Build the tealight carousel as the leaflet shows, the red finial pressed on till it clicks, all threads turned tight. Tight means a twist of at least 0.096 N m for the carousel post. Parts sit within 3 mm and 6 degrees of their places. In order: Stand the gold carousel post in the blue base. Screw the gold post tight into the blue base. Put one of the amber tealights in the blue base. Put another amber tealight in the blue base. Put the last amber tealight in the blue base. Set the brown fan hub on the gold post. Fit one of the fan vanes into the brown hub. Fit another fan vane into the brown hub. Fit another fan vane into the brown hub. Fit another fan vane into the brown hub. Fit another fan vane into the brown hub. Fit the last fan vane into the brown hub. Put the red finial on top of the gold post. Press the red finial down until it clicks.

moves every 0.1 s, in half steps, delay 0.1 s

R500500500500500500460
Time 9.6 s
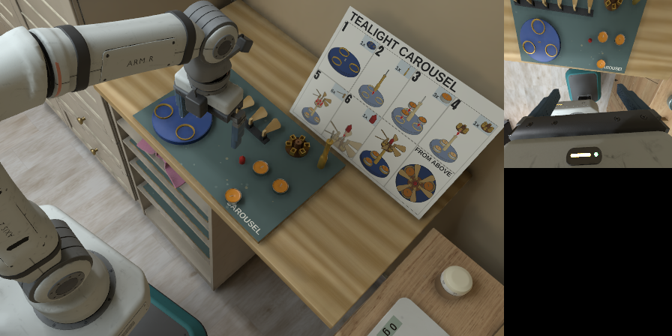C558 R490673381501600500583499444110e422593321

R507498502500498500460
R518494505500496500460
R544494511500494500460
R569496518500490500460
R593502523500486500460
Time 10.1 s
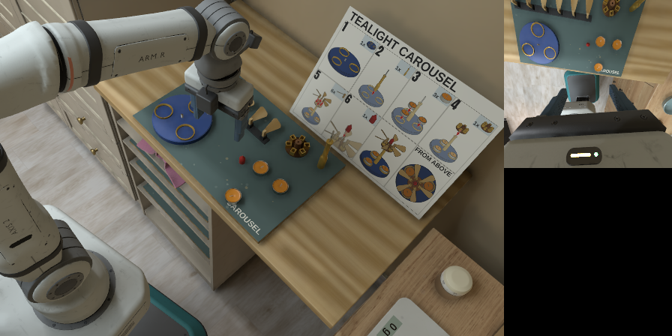C558 R496672383501600500585499447076e425593323

R607504529500482500500
R614504530500482500500
R615506529500482500500
R617508527501480499500
R615510529501480499500
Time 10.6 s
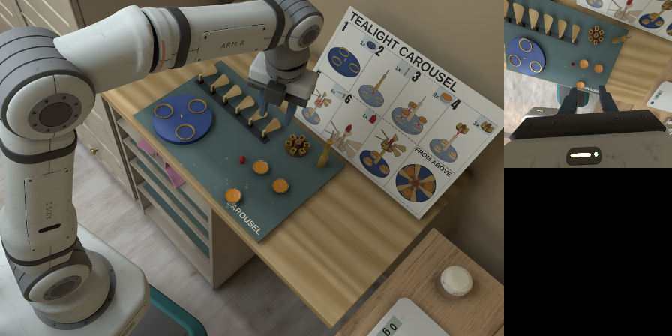C558 R527674391500600500593500463041e451599340

R612510529501482499500
R608512527501482499500
R594512524501484499500
R576512519499488499500
R553510513499492499500
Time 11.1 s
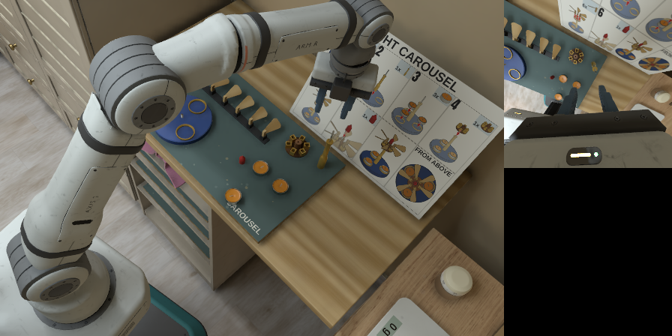C558 R551677397499600500597501476041e470609349

R532508508501494499500
R517506503
hold
hold
hold
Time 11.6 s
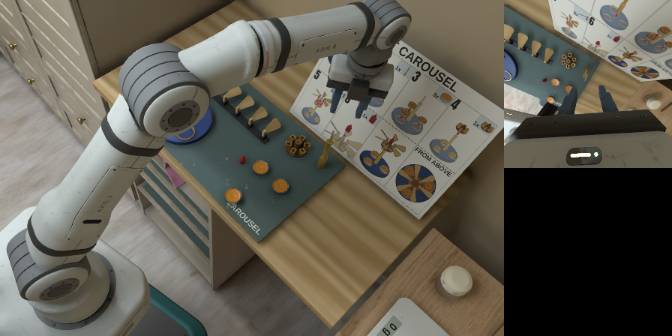C558 R558678399500600500598500480041e477614352

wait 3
R493510498
R487526498
R487546498
R493562498
R497572500
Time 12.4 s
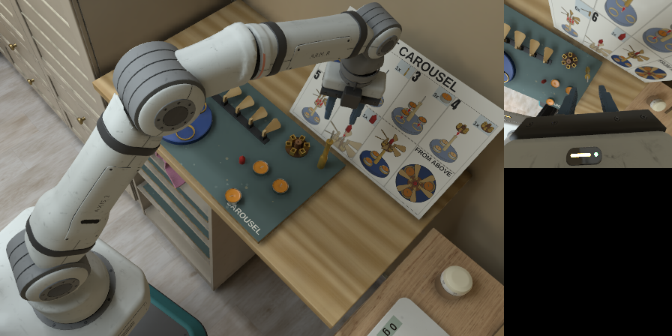C558 R556685398500600500598500480041e476613352

R500572500
R500572500499500499500
R500572500
R500570500
R500564500
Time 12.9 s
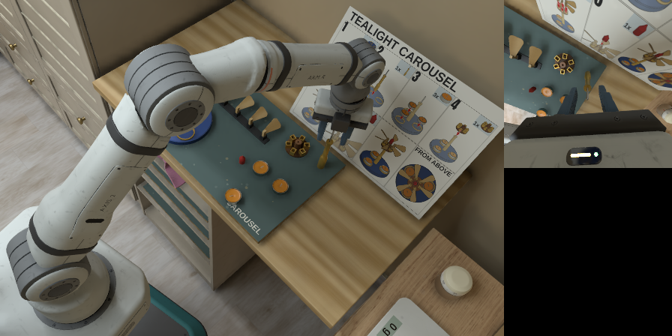C558 R556704399500600500598500480041e479616353

R499548499
R500530500
R500514500
hold
hold
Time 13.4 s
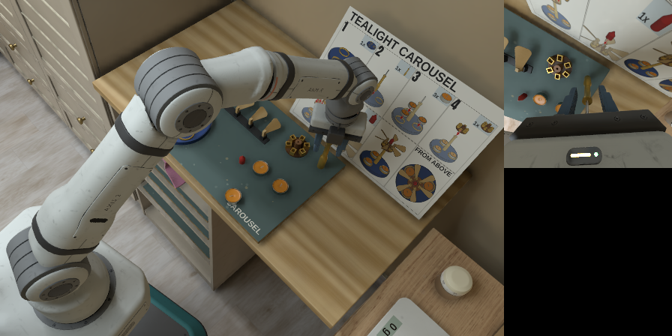C558 R556714398501600500598499480041e481619355

hold
R500498500500500500460
hold
hold
hold
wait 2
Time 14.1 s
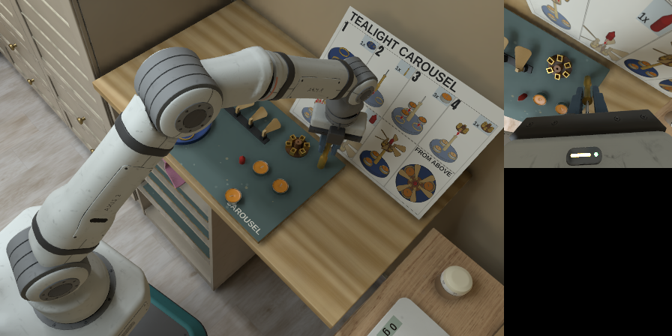C558 R556714398500600500598499480016e481618355

hold
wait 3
R499488499
R497476500500498500500
R486470505500488500500
R470470512500474500500
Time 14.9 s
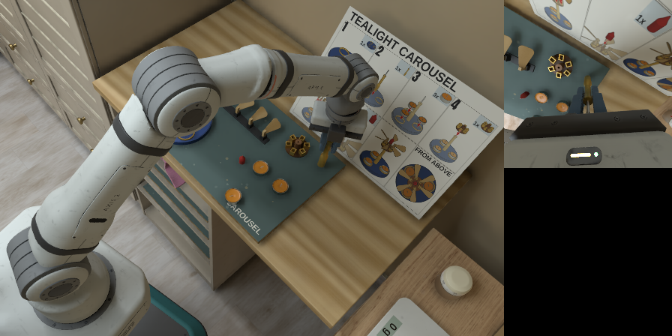C558 R555711398501600500598499481015e481618354

R449474518500454500500
R431476523500440500500
R420482526500432500500
R419484527501428501500
R419486527501426501500
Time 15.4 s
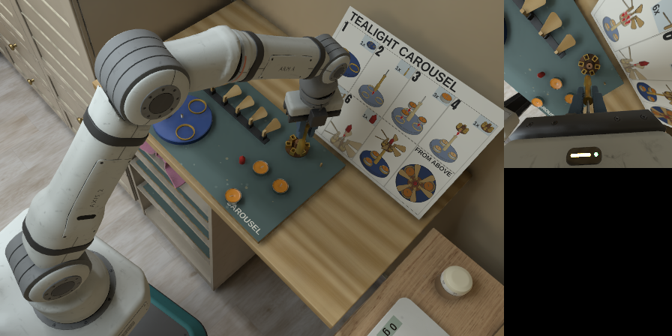C558 R539705404501600500596499529015e471611354

R419488527500428500500
R417490529500428500500
R417490529500426500500
R419490527500426500500
R419492527500426500500
